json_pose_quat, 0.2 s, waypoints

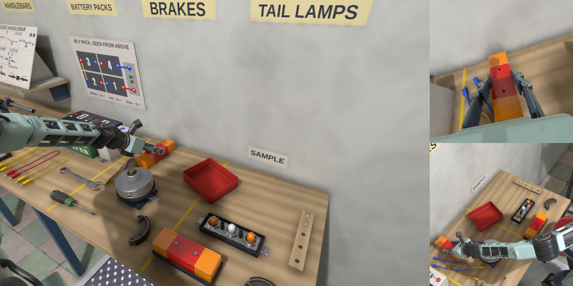R 554 551 49, 75 16 -64, 20 -98 0, 54. Camera 135 -193 608, 61 57 -55, 68 -73 -1
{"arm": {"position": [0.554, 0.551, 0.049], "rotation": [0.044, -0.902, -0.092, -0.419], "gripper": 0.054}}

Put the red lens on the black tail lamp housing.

{"arm": {"position": [0.554, 0.550, 0.049], "rotation": [0.044, -0.904, -0.085, -0.416], "gripper": 0.053}}
